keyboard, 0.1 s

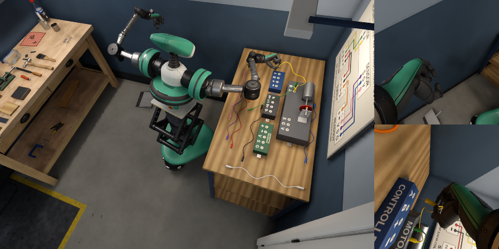R 516 1228 1129, 72 36 -60, 65 -3 76, 0, tips 17 36 107, 19 52 108, 6 45 62, -11 43 56, -22 41 51. L -332 1120 1543, 28 94 -19, -49 -3 -87, 9, tips 17 -30 106, 18 -64 108, 6 -43 74, -10 -40 66, -22 -39 60. Base. Camera 1347, -10 86 50, 99 11 0

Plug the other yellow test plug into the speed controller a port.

R> d7 f2 s3
